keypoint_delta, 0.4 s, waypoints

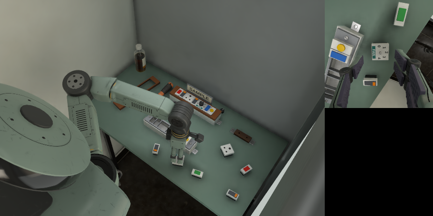R 49 1046 575, 0 100 0, -22 0 -98, 61. Base. Camera 1130, -1 80 60, 100 1 0

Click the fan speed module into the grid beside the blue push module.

R501544497498501499501500499 B500500500
